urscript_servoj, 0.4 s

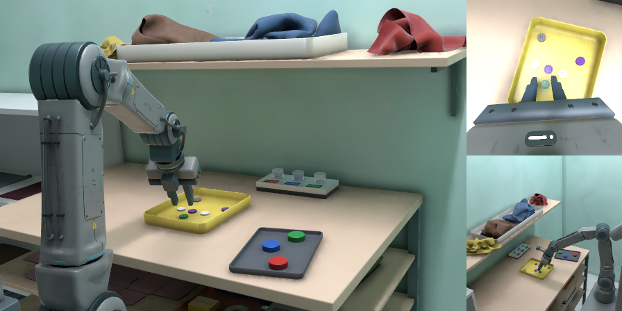R joints -9 3 8 117 2 30 -4, 529 143 48, 47 16 -87, 33 -94 0, 28. Torso joints 279. Base. Camera -459 -610 451, 83 51 -24, 51 -86 -6
servoj([-0.1559, 0.0573, 0.1342, 2.0432, 0.0282, 0.5269, -0.0678])
rq_move(191)
set_torso([0.279])
set_base([0.000, 0.000, 0.0000])

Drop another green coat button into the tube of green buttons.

servoj([-0.1567, 0.0813, 0.1343, 2.0817, 0.0262, 0.4660, -0.0676])
set_base([0.000, 0.000, 0.0001])
